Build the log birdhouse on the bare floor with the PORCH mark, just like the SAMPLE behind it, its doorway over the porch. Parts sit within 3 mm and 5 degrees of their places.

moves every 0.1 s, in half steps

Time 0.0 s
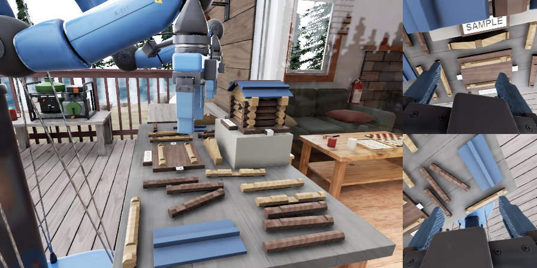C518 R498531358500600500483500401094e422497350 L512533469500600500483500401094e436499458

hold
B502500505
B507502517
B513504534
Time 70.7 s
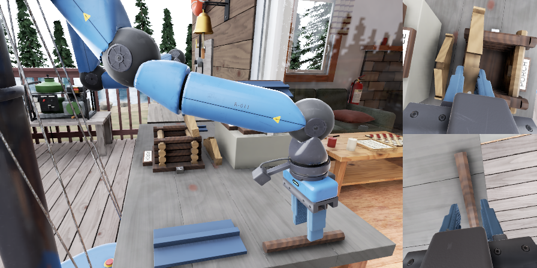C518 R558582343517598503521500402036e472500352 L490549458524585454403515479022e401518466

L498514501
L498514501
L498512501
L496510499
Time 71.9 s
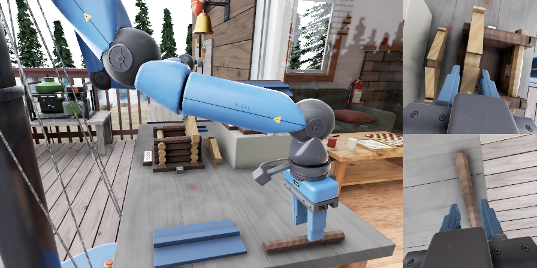C518 R558582343517599503521500402036e472500352 L491554459511587451402500478033e409517468

L498496499
L498478499
L500460500
L502452501
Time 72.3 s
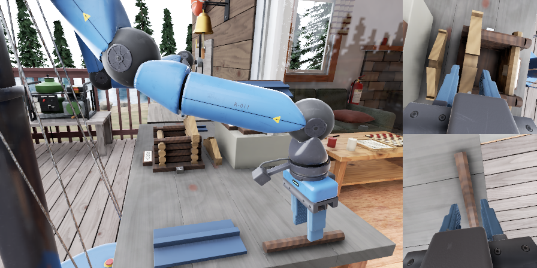C518 R558582343517598503521500402036e472500352 L491550459511587451402500478036e409517468

L506454502
L533472509508500500500
L560494515516500500500
L575530513523500500500
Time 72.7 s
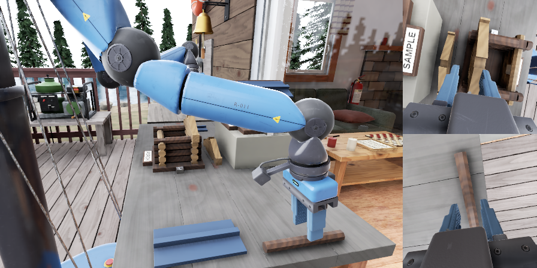C518 R558581343517598503521500402036e472500352 L498544461511590457402501478036e417515469

L578562505527500499500
L562584494528498497500
L541592487528498495500
L518582486526500495500
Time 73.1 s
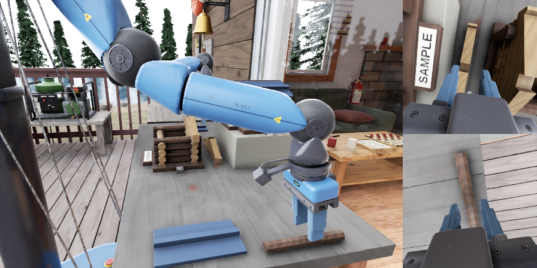C518 R558582343517599503521500402036e472500352 L512561460512596476403506479036e426513467

L506562487520500495500
L500534492511500497500
L498512499
hold
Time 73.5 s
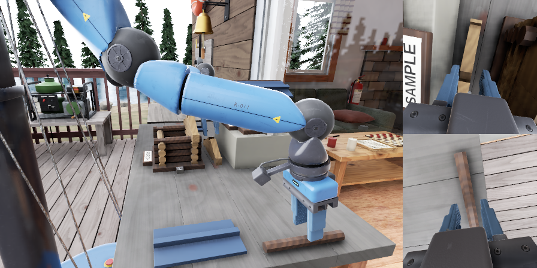C518 R558582343517598503521500402036e472500352 L513569458513598485403510480036e425513465

hold
L502514501
L502530499
L502536499500498500500
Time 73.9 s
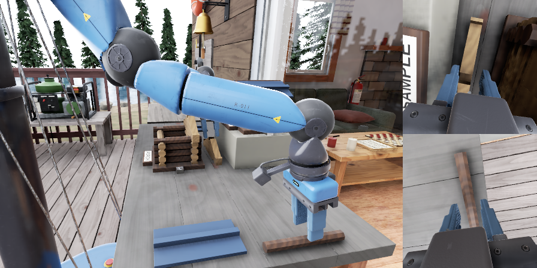C518 R558582343517598503521500402036e472500352 L513572458513598485403510480036e425513465

L504536501
L504530501
L502520501
L500508500
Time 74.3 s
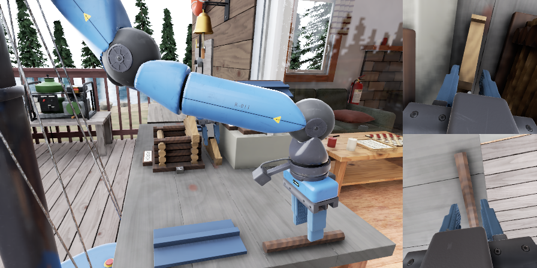C518 R558582343517598503521500402036e472500352 L514579458514598485403510479036e426512465

L500502500
hold
L500498500500500500463
hold
hold
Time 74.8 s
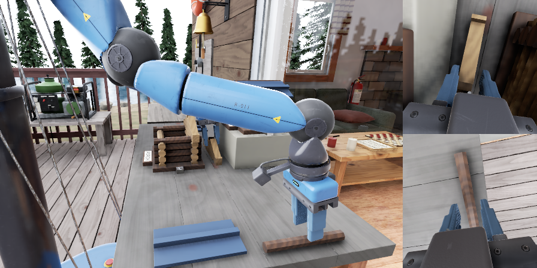C518 R558582343517598503521500402036e472500352 L514579458514598485403510479032e426512465

hold
hold
hold
L498488499
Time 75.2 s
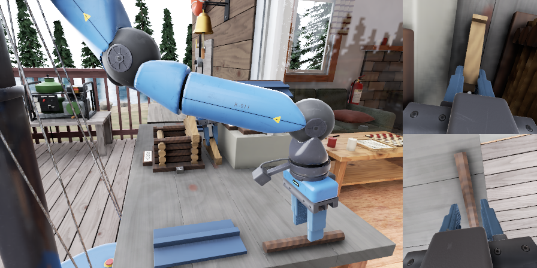C518 R558582343517598503521500402036e472500352 L514579458514598485403510479023e426512465

L496468501
L496440499501500498500
L501416498501500496500
L497402497502500494500
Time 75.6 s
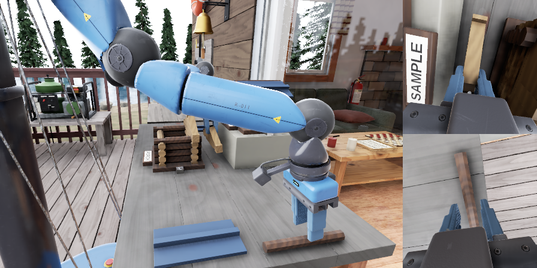C518 R558582343517599503521500402036e472500352 L514564458516598486403513479023e424513465

L489394495500500492500
L477392492501500490500
L466396488503500490500
L450404484502500492500
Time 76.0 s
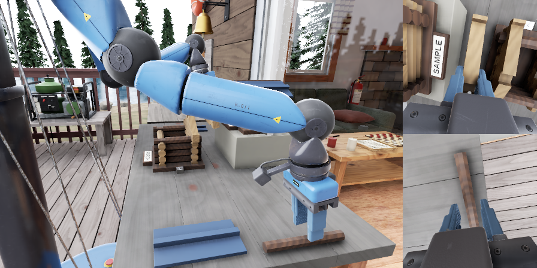C518 R558582343517599503521500402036e472500352 L509544457523597487404520479023e420514465

L436414478500500494500
L420440476499500496500
L408474472
L404508471499500502500
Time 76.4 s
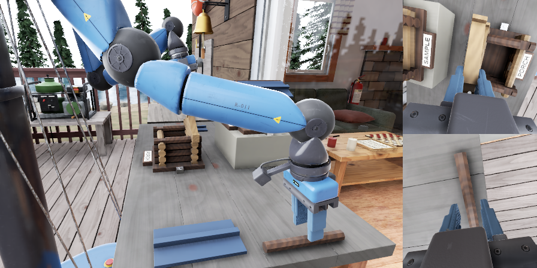C518 R558582343517599503521500402036e472500352 L492531452527596487405524478023e409517464

L402534473498500506500
L408552474498500508500
L417562477500500508500
L433562481500500506500
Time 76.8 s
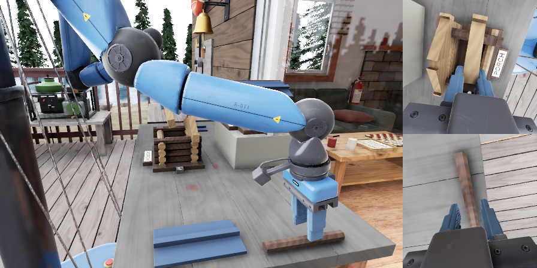C518 R558581343517598503521500402036e472500352 L470543445522597487404518478023e388517466

L448554486498502506500
L467536493498502506500
L486516498
hold
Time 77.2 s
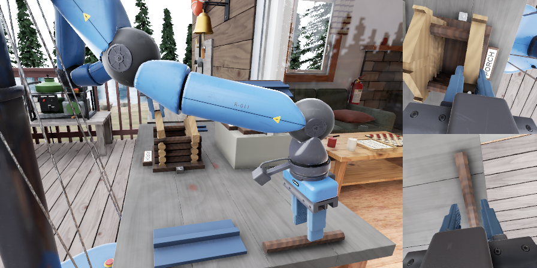C518 R558582343517598503521500402036e472500352 L464550444519597486404516479023e379516468

hold
hold
R500506500 L501508498501500498500
R500512500 L501516498
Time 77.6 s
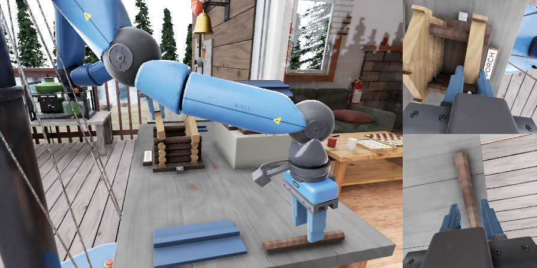C518 R558583343517598503521500402036e473500352 L465551444519597486404516479023e379516469

R499516502 L501516498501498498500
R500516500 L500512500
R500516500 L496508499
R500516500 L494506498
